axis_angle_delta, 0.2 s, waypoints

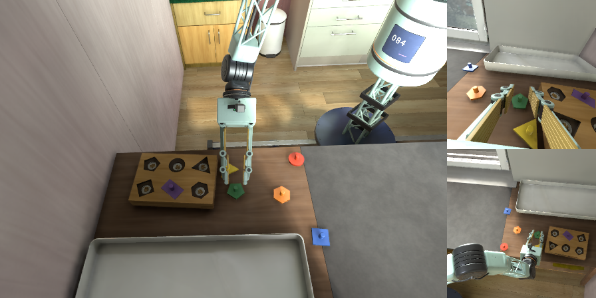R 1001 26 69, 54 66 -53, 77 -63 0, 44. Base. Camera 1230 319 775, -31 -47 -83, -80 60 -4

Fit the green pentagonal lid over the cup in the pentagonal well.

position: 0.4 0.5 -1.4
base: 0.0 0.0 0.0
